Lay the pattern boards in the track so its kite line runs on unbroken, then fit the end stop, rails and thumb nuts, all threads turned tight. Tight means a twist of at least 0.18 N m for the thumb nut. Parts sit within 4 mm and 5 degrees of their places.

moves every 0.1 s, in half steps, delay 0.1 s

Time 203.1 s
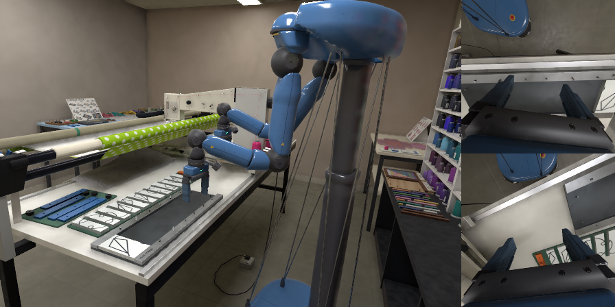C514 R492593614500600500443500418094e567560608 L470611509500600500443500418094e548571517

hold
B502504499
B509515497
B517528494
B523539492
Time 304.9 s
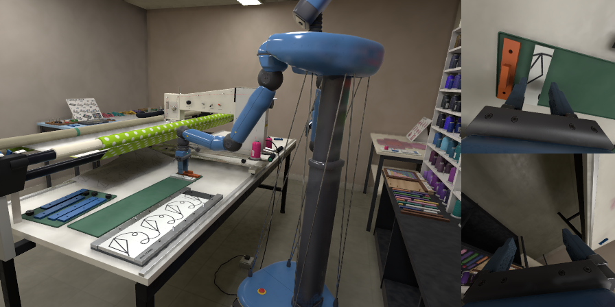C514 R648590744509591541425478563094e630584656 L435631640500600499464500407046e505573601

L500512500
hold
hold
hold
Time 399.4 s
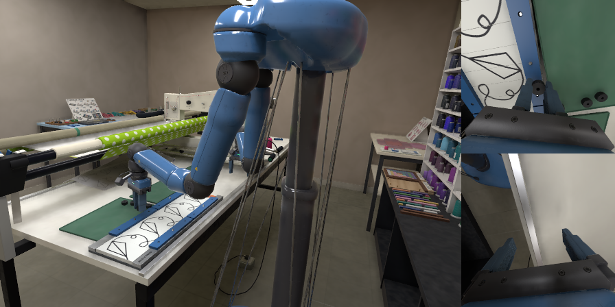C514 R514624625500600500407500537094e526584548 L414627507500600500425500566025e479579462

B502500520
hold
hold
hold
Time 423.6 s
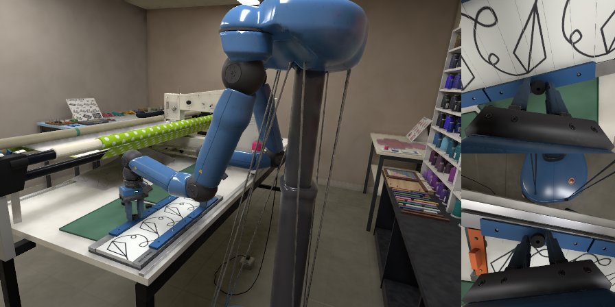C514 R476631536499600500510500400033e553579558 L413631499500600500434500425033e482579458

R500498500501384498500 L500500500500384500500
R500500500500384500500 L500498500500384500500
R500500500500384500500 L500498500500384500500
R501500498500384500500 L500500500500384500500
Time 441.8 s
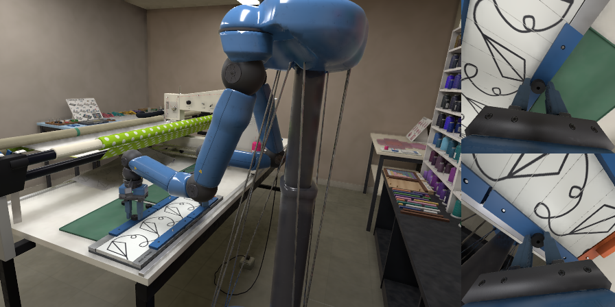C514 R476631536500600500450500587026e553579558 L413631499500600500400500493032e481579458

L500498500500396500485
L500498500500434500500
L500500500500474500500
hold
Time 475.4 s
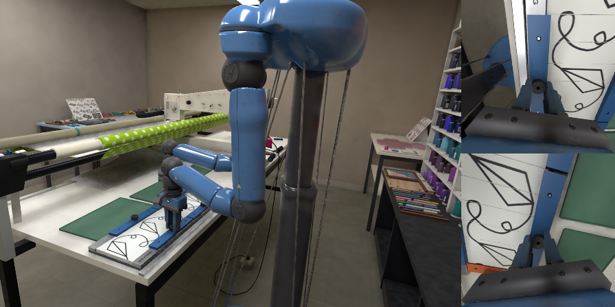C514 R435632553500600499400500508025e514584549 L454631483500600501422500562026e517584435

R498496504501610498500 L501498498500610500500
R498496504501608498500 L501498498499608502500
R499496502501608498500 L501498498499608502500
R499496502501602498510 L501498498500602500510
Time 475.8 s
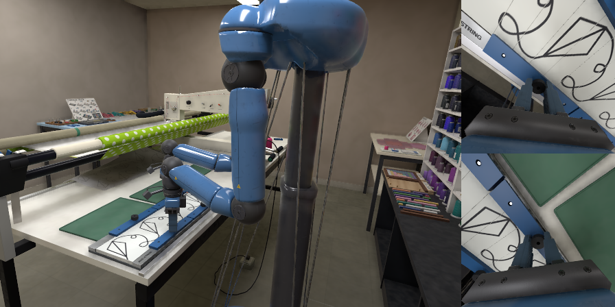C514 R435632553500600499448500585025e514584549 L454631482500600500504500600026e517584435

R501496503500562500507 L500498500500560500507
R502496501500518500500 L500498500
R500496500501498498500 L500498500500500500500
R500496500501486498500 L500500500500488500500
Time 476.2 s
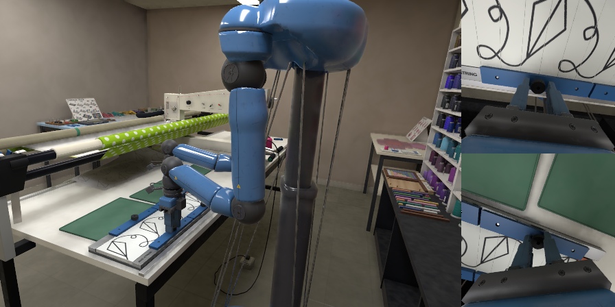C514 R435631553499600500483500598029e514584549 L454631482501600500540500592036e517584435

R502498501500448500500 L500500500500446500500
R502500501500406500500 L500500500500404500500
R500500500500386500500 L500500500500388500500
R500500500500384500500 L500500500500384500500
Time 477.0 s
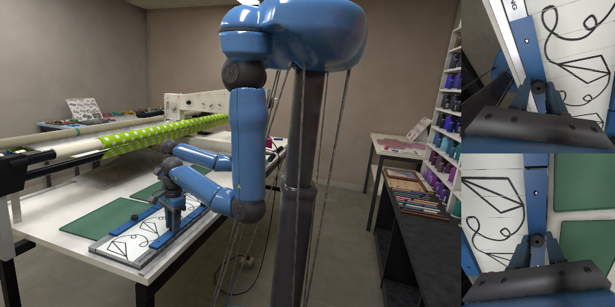C514 R435631553500600500400500500032e514584549 L454631482500600501417500555033e517584435

R502500501500384500500 L500500500498384499500
R501500498501382498500 L500500500498382499500
R501500498501382498500 L500500500500382500500
R500498500500384500500 L500500500500384500500
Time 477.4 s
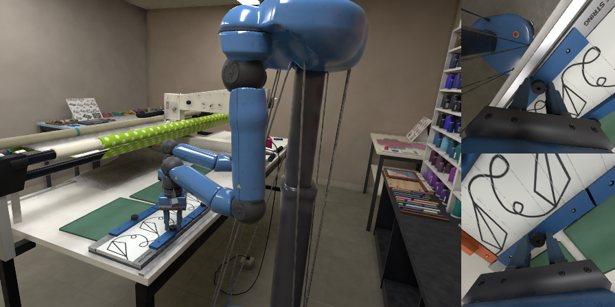C514 R435631553500600500429500429032e514584549 L454631482500600500402500480033e517584435

R500498500500384500500 L500498500500384500500
R500500500500384500500 L500498500500384500500
R500500500500384500500 L501500498500384500500
R500500500500384500500 L500500500500384500500
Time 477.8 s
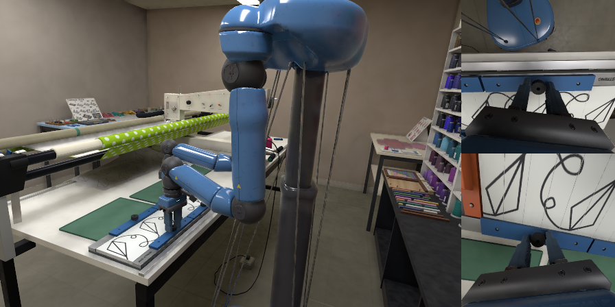C514 R435631553500600500511500401032e514584549 L454631482500600500453500412033e517584435

R500500500500384500500 L500500500500384500500
R500500500500384500500 L500498500500384500500
R500498500500384500500 L500498500500384500500
R500498500500384500500 L500500500500384500500
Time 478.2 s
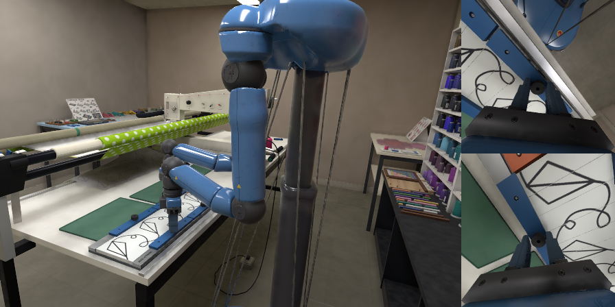C514 R435631553500600500584500446032e514584549 L454631482500600500540500408033e517584435

R500500500500382500500 L500500500500382500500
R500500500500382500500 L500500500500382500500
R500500500500384500500 L500500500500384500500
R500498500500384500500 L500500500500384500500
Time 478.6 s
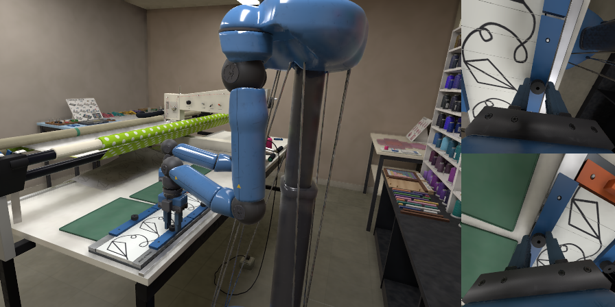C514 R435631553500600500595500532032e514584549 L454631482500600500597500474033e517584435

R500498500500384500500 L500498500500384500500
R500500500500392500485 L500498500500392500485
R500500500500430500500 L500500500500432500500
R500500500500474500500 L503500499500474500500
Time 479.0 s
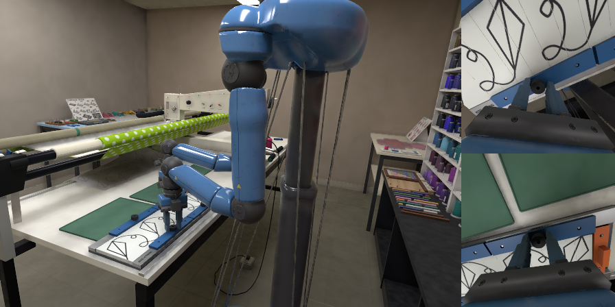C514 R435631553500600500531500595032e514584549 L453631482500600500579500562033e517584435

hold
R502498501500500500500 L500500500
L500500500500500500500
hold
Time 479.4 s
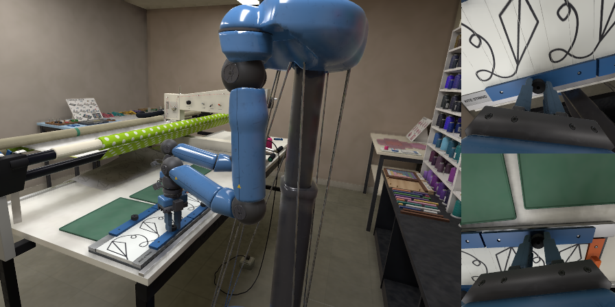C514 R435631553500600500526500597025e514584549 L454631482500600500575500566025e517584435

R500498500500500500492 L500500500500500500492
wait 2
R500498500500546500500 L500500500500546500500
R500498500500592500500 L500500500500592500500
R501498498500606500500 L501500503500606500500
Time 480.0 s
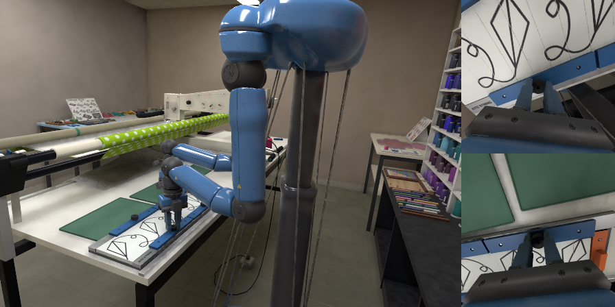C514 R435631553500600500548500588025e514584549 L454631482500600500589500546025e517584435

R501498498500608500500 L501500503500608500500
R501498498500608500500 L501500503500610500500
R499498497500608500500 L501500503500610500500
R499498497500608500500 L504500502500608500500
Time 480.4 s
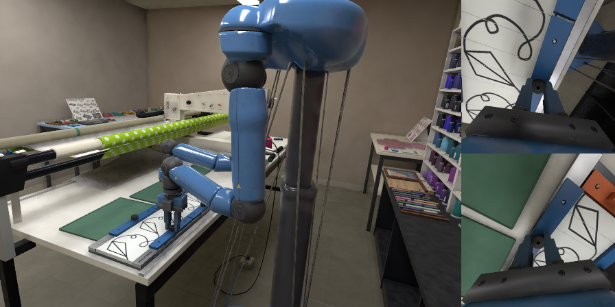C514 R435631554500600500597500524025e514584549 L453631482500600500594500466025e517584435

R499498497502608501500 L504500502500608500500
R497498497502608501500 L504500502501608498500
R497498497500608500500 L504498502501608498500
R496498498499608502500 L504498500501608498500
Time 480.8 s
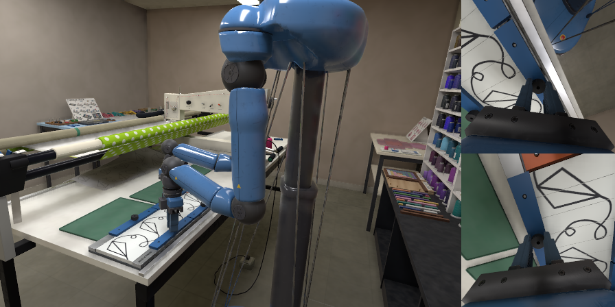C514 R436631554500600501583500444025e514584549 L453631482499600500538500408025e517584435

R496498498499608502500 L504498500501610498500
R495498497500608500500 L504498500501608498500
R494498499500608500500 L505498498501608498500
R494498499501608503500 L505498498499608497500
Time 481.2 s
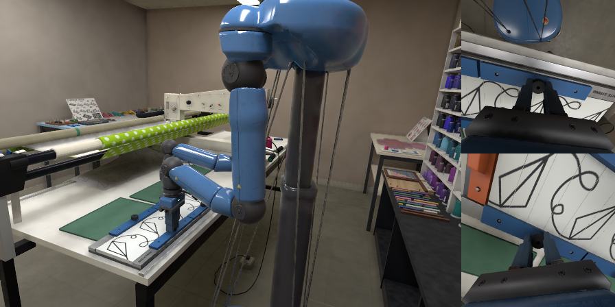C514 R436631553501600500515500401025e514584549 L453631483499600500458500409025e517584435

R494498499501608503500 L505498498498608499500
R495498502501608503500 L505498498498608499500
R495498502501610503500 L503498497498608499500
R495498502502610501500 L504498495498608499500
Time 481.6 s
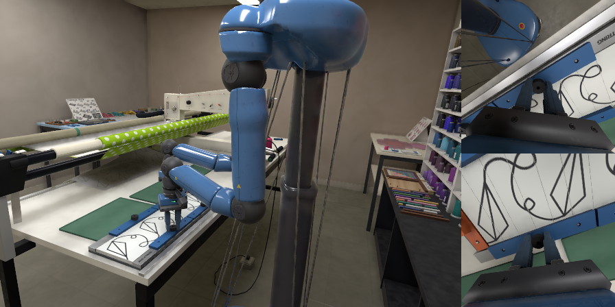C514 R436631553501600499437500422025e514584549 L453631483500600501405500470025e517584435

R495498502502608501500 L504498495498610499500
R497498503502608501500 L502498496498608499500
R497498503502608501500 L502498496500608500500
R497498503503608499500 L502498496500608500500
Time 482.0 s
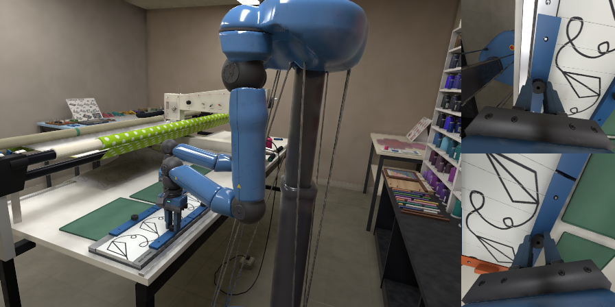C514 R435631553500600498400500494025e514584549 L454631483500600501414500551025e517584435

R498498504503602499500 L500498496499602502500
R498498504503570499500 L500498496499570502500
R498498504503536499500 L499498497500536500500
R500496504503522499500 L499498497500520500500
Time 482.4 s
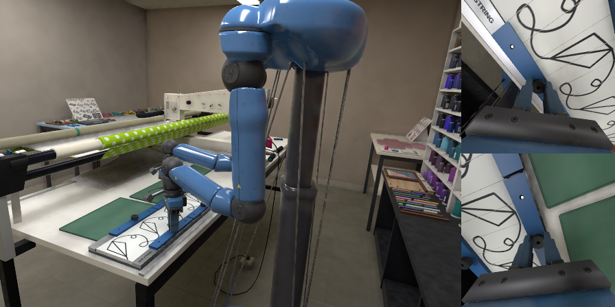C514 R435631553499600499417500556025e514584549 L454631483501600500463500593025e517584435

R500496504503520499500 L499498497499518502500
R501496503503518499500 L499498497499518502500
R501496503503520499500 L499498497499520502500
R501496503501534498500 L499498497499534502500
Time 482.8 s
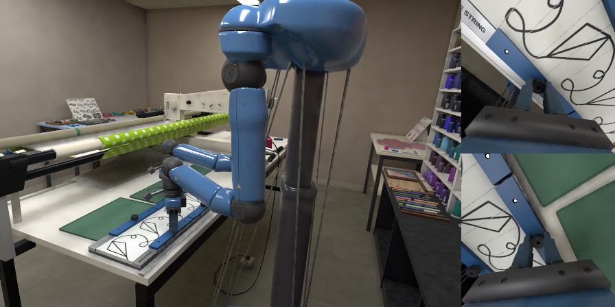C514 R435631553499600499425500566025e515584549 L454631483501600500475500597025e517584435

R501496503501550498500 L499498497500548500500
R501496503501556498500 L499498497500556500500
R501496503501556498500 L498498499499558502500
R501496503501558498500 L498498499499558502500
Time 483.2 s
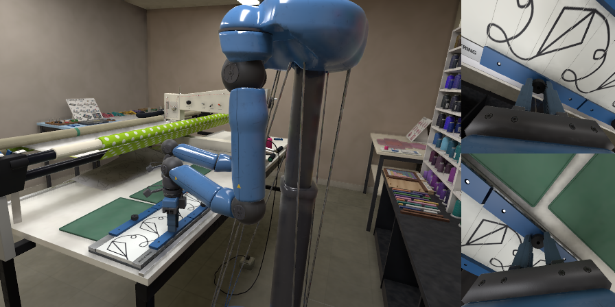C514 R435631553499600499454500589025e515584549 L454631482501600500512500599025e517584435

R501496503501554498500 L500498500500554500500
R500496500500534500500 L500498500500534500500
hold
R500500500500496500500 L500500500500496500500
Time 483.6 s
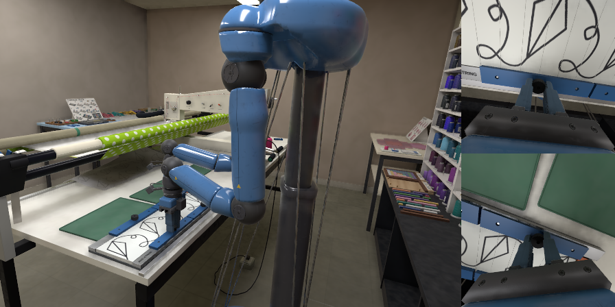C514 R435631553500600500483500599024e514584549 L454631482501600500540500591025e517584435

R500500500500494500500
hold
hold
hold
R500500500500496500510
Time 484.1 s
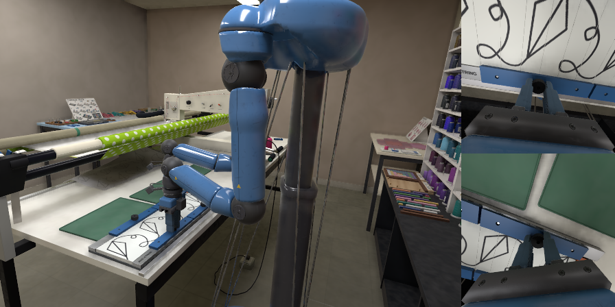C514 R435631553500600500481500598024e514584549 L454631482501600500539500592025e517584435

R500500500500494500508
R500500500500492500500
R500500500500488500500
R500500500500456500500
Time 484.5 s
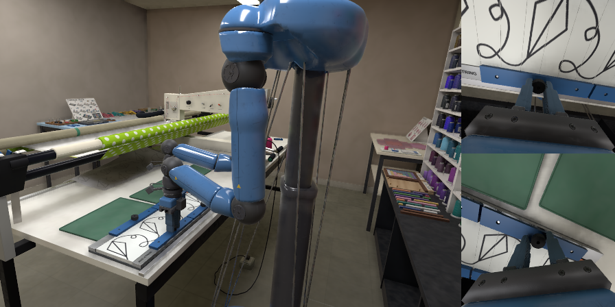C514 R435631553500600500477500597034e514584549 L454631482501600500539500592025e517584435

R500498500500422500500
R500498500500408500500
R500500500500412500485
R502500501500442500500
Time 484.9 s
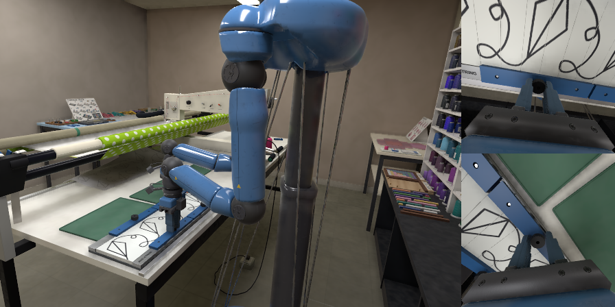C514 R435631553500600500423500563025e514584549 L454631482501600500538500592025e517584435

R501500503500478500500
hold
R501500503500498500500
hold
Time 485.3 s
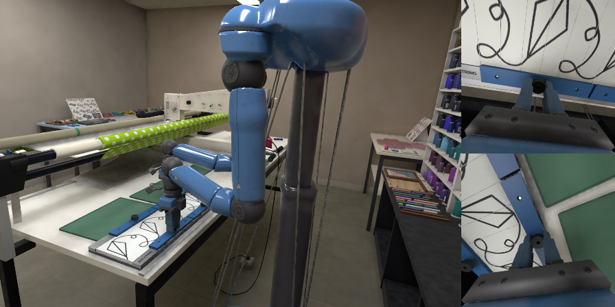C514 R435631553500600500417500556024e514584549 L454631482501600500538500592025e517584435

R501500503500500500504
R501500503500506500500
R501500503500530500500
R501500503500558500500
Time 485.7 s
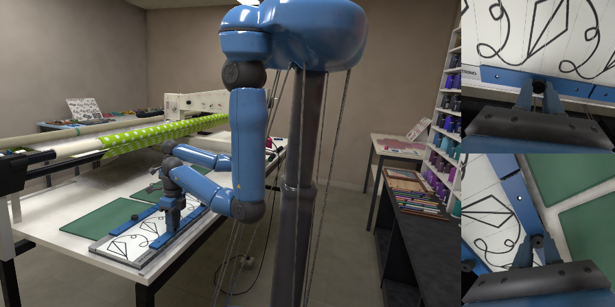C514 R435631553500600500421500562024e514584549 L454631482501600500538500592025e517584435

R501500503500572500500
R500500500500488500500
hold
hold
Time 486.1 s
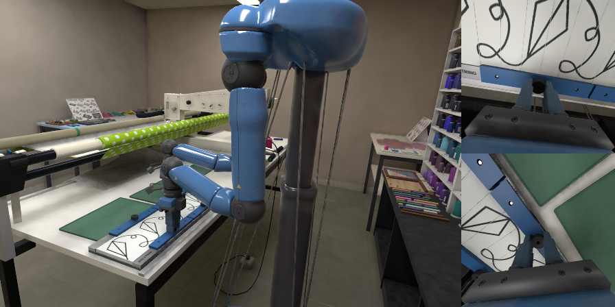C514 R435631553500600499427500568024e514584549 L454631482501600500538500592025e517584435

hold
hold
R500500500500504500500
R500500500500510500500
R500500500500510500500
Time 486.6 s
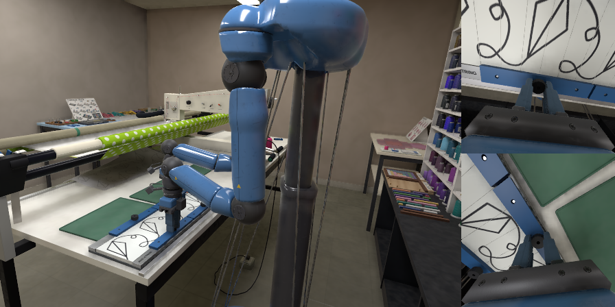C514 R435631553500600499427500569024e514584549 L454631482501600500538500592025e517584435

hold
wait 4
R500502500
hold
hold
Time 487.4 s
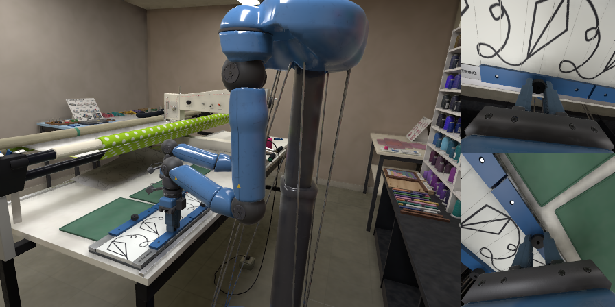C514 R435631553500600499429500570024e514584549 L454631482501600500538500593025e517584435

R500500500500500500500
hold
hold
hold
R500500500500500500510 L500500500500500500510
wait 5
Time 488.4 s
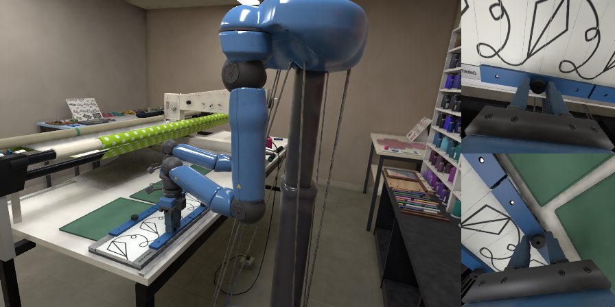C514 R435631553500600500429500570034e514584549 L454631482501600500538500593035e517584435

R500494500500498500500 L500494500
R500480500500494500500 L500480500
R500470500500492500500 L500468500
R500470500 L500468500
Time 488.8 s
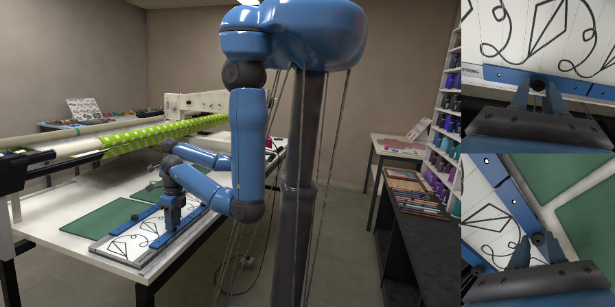C514 R435629553500600500427500568034e514584549 L454628482501600500538500593035e517584436

R500476500 L500476500
hold
hold
hold
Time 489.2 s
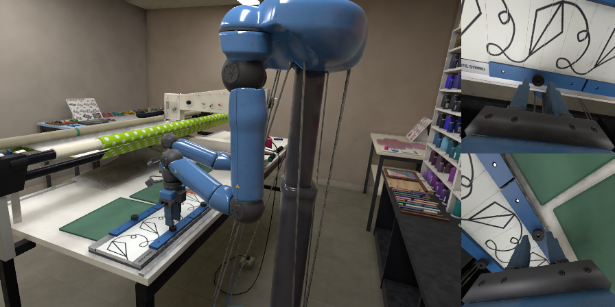C514 R435625553500600499426500567034e513584549 L454624482501600500538500593035e516584436

hold
B500500498
B499500489
B498500475
R502498501 L502498501 B497500461
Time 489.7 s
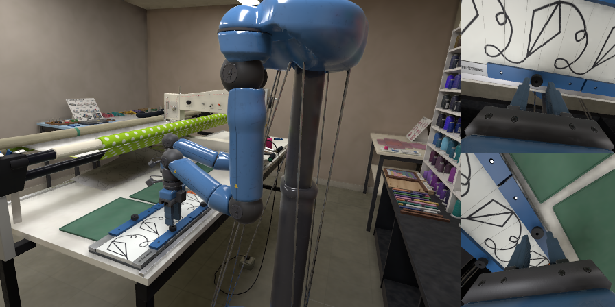C514 R437625555500600500427500569034e514584550 L454625484501600500540500592035e515584436

B497500449
B496500440
B495500433
B495500430
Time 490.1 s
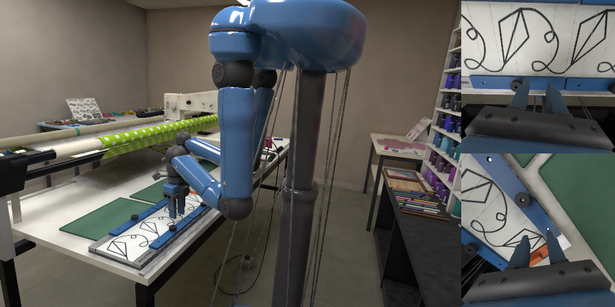C514 R450625570500600500440500580034e524584552 L455624498501600500555500584035e508584440

B495500430
B495500432
B495500437
B496500446
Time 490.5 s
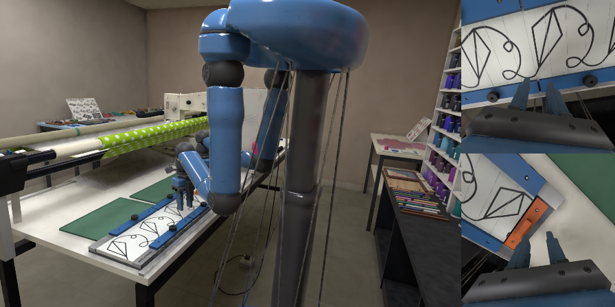C514 R471625586500600500458500591034e539584552 L460624514500600499571500570035e500584446

B497500457
B498500470
B499500484
hold
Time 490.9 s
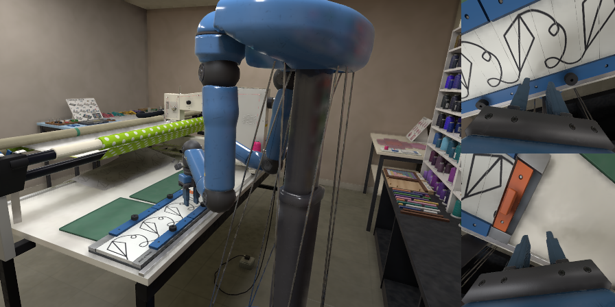C514 R484625593499600500469500595034e549584551 L465624523500600499579500561035e495584451

hold
hold
hold
hold
L486500491500480500479
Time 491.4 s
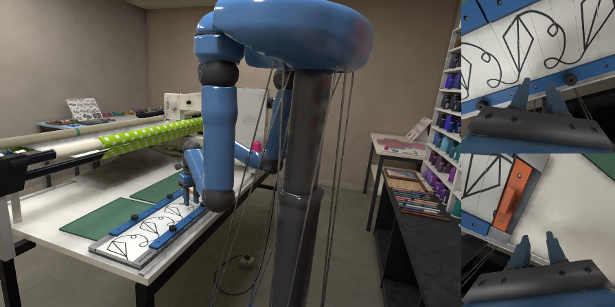C514 R484625593500600500469500595034e549584551 L464624523500600499579500561035e495584451

L467500480500458500500
L444500468500432500500
L428500460499410502500
L422500455499400502500
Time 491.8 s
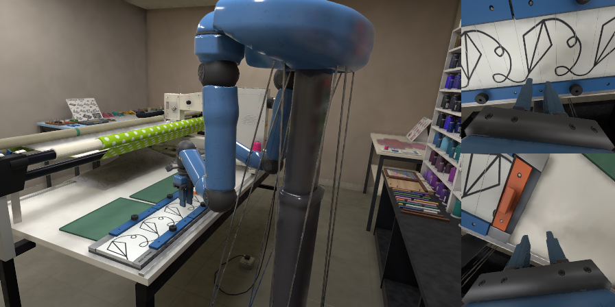C514 R484625593500600500469500595034e549584551 L457624519501600500557500582018e496584452

L420498454499398502500
L420498454499400502500
L420500454499398502500
L420500454499398502500
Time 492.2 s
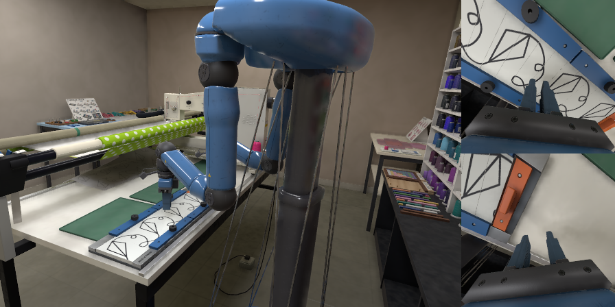C514 R484625593500600500469500595034e549584551 L438624507501600500474500597014e495584457

L417498455499398502500
L418500453497398501500
L420500454497398501500
L420498454499398502500
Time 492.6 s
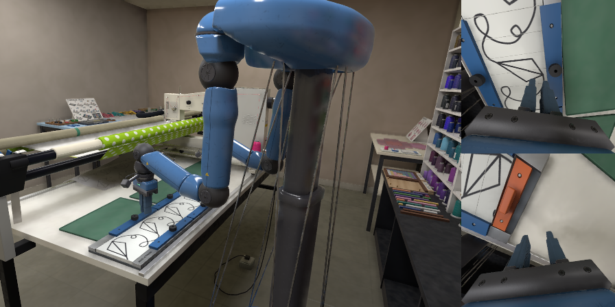C514 R484625593500600500469500595034e549584551 L420625497501600500413501550014e487584462

L418498453499398502500
L420498454500400500500
L419498456499398502500
L419500456499398502500
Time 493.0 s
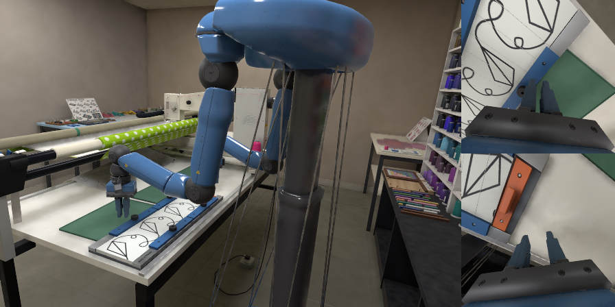C514 R484625593500600500469500595034e549584551 L404624488501600500401501484014e478583465

L422500455500400500500
L427502457500408500500
L435508463499418502500
L457522474499444502500
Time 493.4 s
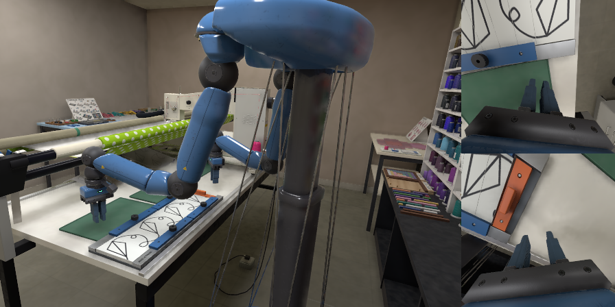C514 R484625593500600500469500595034e549584551 L384625478500600501446501416014e461579465

L478532485499470502500
L493526497500486500500
L498512499
L500504500
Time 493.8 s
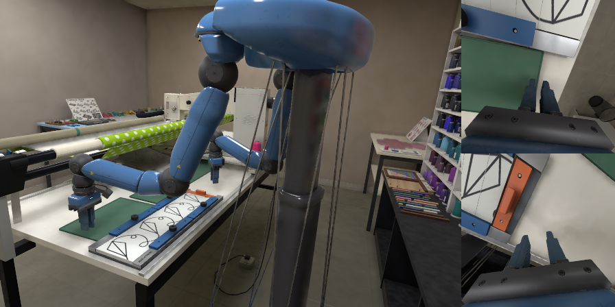C514 R484625593500600500469500595034e549584551 L380630475500600500465500406014e459578465

hold
hold
hold
L500512500499500502500
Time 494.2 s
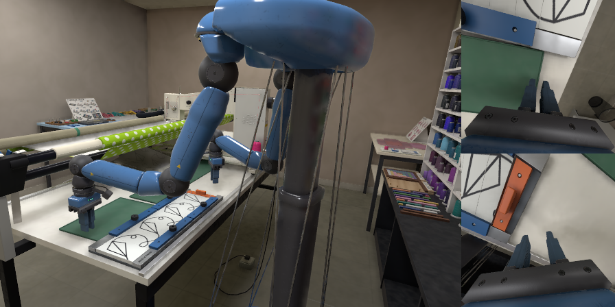C514 R484625593500600500469500595034e549584551 L380631475500600500465500406014e459578465

L500526500497500501500
L502528501
L500524500
L501522498
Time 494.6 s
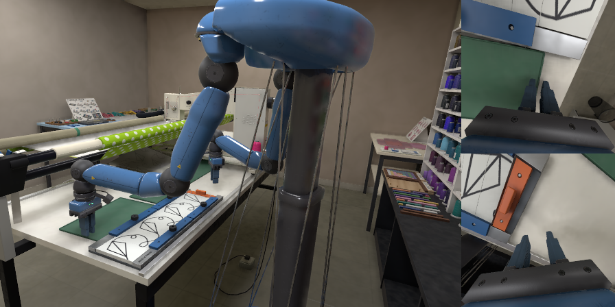C514 R484625593500600500469500595034e549584551 L380636475500600499466499406014e459579465

L501520498
L500512500
hold
hold
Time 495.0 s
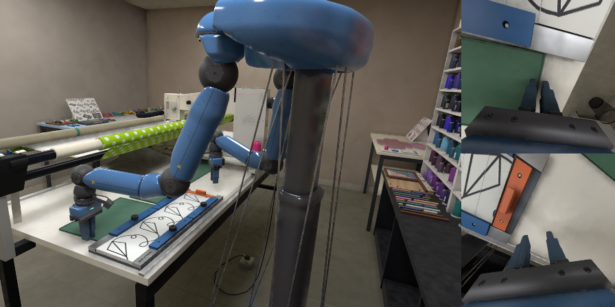C514 R484625593500600500469500595034e549584551 L380640475500600499465499406014e459579465

L500498500500500500486
hold
hold
hold
hold
